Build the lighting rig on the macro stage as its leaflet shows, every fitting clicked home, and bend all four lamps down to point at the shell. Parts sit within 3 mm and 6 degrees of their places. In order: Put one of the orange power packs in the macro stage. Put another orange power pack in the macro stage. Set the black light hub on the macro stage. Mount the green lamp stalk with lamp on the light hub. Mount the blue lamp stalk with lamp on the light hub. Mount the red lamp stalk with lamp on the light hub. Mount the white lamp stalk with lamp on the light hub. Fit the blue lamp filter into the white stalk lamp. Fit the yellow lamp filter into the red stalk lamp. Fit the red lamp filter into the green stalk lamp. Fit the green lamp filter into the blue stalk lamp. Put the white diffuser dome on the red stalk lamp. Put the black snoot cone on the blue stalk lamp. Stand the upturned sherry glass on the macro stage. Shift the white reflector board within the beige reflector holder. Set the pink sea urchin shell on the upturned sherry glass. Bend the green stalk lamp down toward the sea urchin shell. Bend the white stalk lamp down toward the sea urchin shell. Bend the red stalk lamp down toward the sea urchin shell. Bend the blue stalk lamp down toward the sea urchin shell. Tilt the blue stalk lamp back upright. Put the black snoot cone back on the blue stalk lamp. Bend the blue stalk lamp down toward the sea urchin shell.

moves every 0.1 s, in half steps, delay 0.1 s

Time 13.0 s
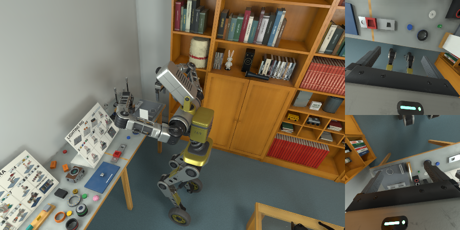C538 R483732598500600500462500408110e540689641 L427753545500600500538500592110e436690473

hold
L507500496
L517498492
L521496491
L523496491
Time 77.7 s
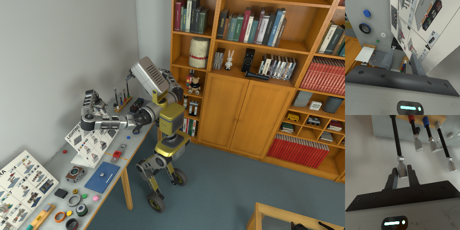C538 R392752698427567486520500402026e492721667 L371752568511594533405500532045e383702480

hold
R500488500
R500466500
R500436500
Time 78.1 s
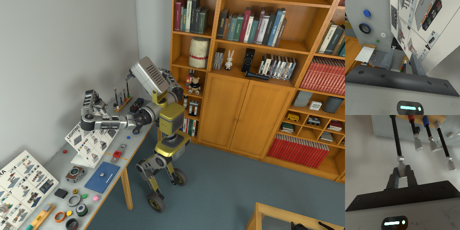C538 R392750698427567486519500402021e492721667 L371752568511594533405500532045e382702480

R500412500
R503396496
R509390491
R524406476
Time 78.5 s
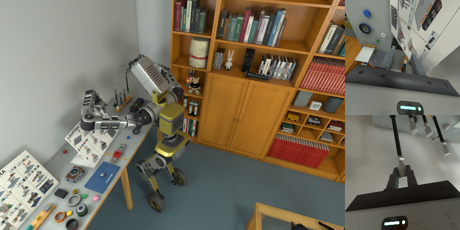C538 R392731698427567486519500402021e490713666 L370752568511594533405500532045e383702480

R543438457
R558466443e597486522
R569492430
R576510420
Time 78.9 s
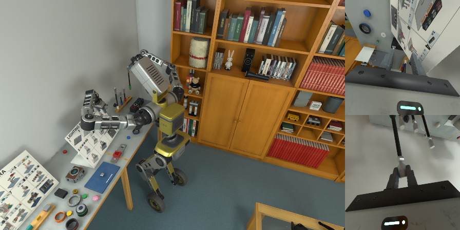C538 R402719688427567486519501402021e502706668 L371751568511594533405500532045e382702480

R579518418
R575524423
R557548441
R534572462499498498500
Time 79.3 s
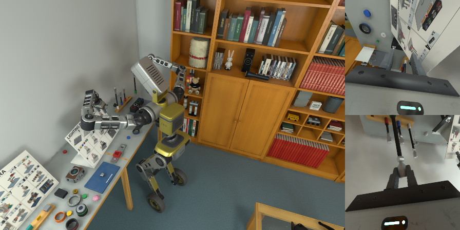C538 R418723672427567486519501402021e524709669 L371752568511594533405500532045e382702480

R516574483
R506558495
R502532499
hold
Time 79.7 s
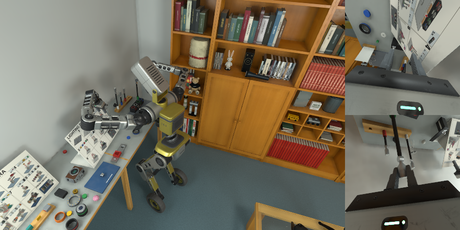C538 R421737668427567486520500402021e531714669 L371752568511594533405500532045e382702480

hold
R499500498
R499506498
R498514496
R499518498
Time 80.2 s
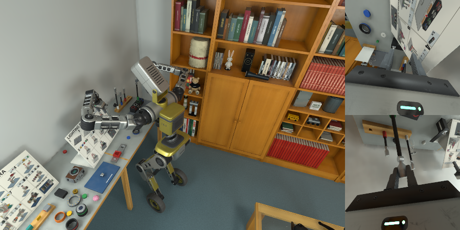C538 R421738668427567486520500402021e531715669 L371752568511594533405500532045e382702480

R502516499
R502510499
hold
hold
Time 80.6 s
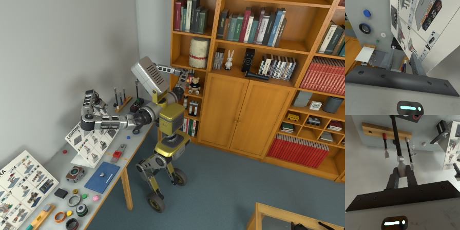C538 R421741668427567485520500402021e532716669 L371752568511594533405500532045e382702480

hold
R500510500
R500520500
R500526500
R500528500
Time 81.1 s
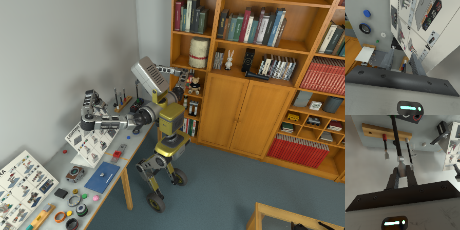C538 R421743668427567486520500402021e532716669 L371752568511594533405500532045e382702480

R501530502
hold
hold
R497520499
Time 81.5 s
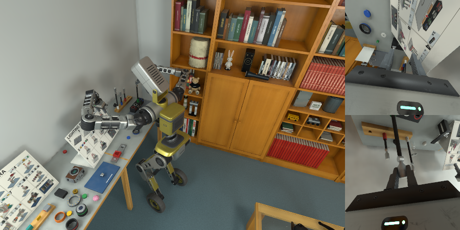C538 R421743668426565486519501402020e533717669 L371751568511594533405500532045e382702480

R497512499
R497502499
R499496498
R499494498
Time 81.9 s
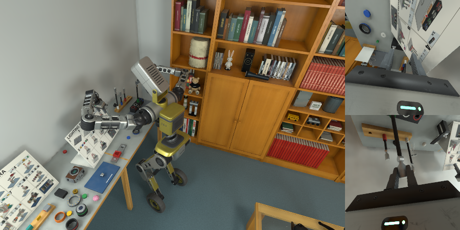C538 R421743668427567485519500402020e532717669 L371752568511594533405500532045e382702480

hold
hold
R499494498502500499520
hold
hold
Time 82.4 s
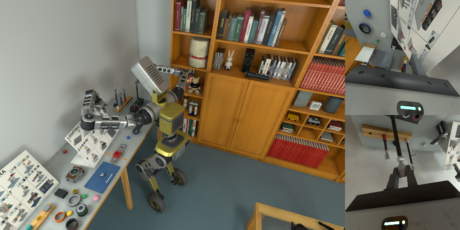C538 R421743668427567485519499402022e532717669 L371752568511594533405500532045e382702480

R501502502
R501490502
R500468500e499482498
R488458499501498497500e480476501
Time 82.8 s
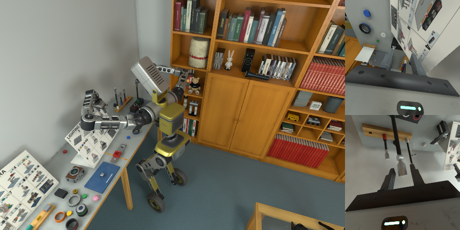C538 R421741668428567486520500402040e532716669 L371752568511594533405500532045e382702480

R470462500504496491500
R445484499507492483500
R420510499509488475500
R407530499511484469500
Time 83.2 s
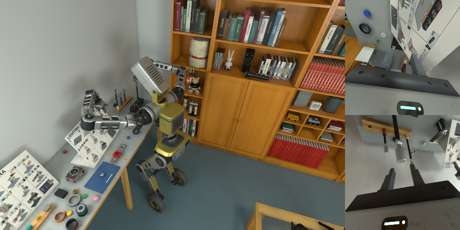C538 R415734668432572485523501403040e522710670 L371752568511594533405500532045e383702480

R403536496511484469500
R407536494510484472500
R415536492509486475500
R426540491509488477500
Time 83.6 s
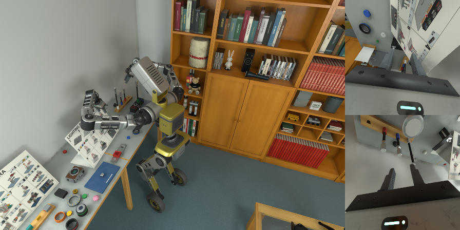C538 R395740667452586484535502406040e492706665 L371752568511594533405500532045e382702480

R442554492507488478500
R460568496506490481500
R481566499503494489500
R496552500
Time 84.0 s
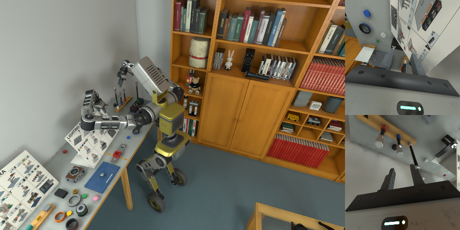C538 R382751665468593484544500410040e468709652 L370752568511594533405500532045e383702480

R501528502
hold
hold
hold
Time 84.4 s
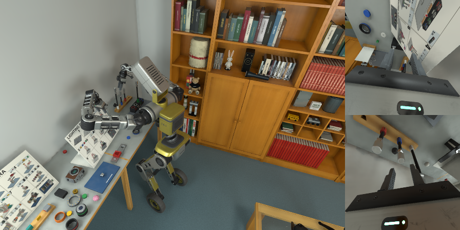C538 R382758665469594484544500410040e467712652 L371752568511594533405500532045e383702480

R498522501
R498544501
R498554501
R500552500
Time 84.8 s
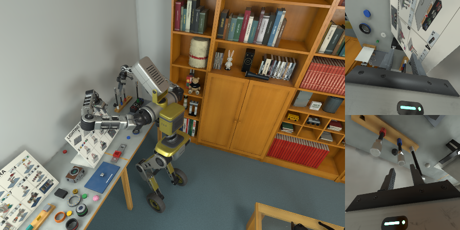C538 R381763665469594485544500410040e467715652 L371752568511594533405500532045e382702480

R500542500
R500532500
R500516500
R500506500
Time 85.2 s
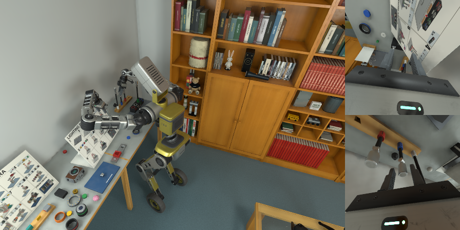C538 R381772665469594484544500410040e467719653 L371752568511594533405500532045e382702480

hold
hold
R500500500502500499460
hold
hold
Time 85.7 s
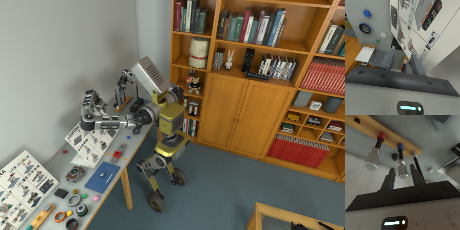C538 R381773665470594485544500410040e467719653 L371752568511594533405500532045e382702480

hold
hold
hold
R500496500
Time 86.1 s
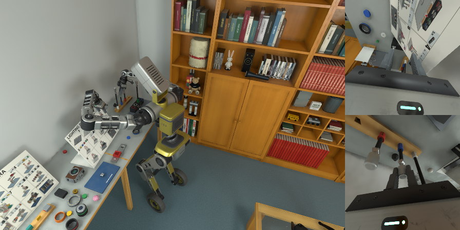C538 R381773665470594485544500410021e467719653 L371752568511594533405500532045e382702480

R500478500
R500454500
R500428500
R500410500
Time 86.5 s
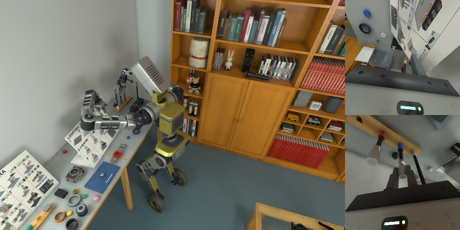C538 R381768665470594485544500410021e467717653 L371752568511594533405500532045e382702480

R500400500
R504396500
R520398508
R539410518
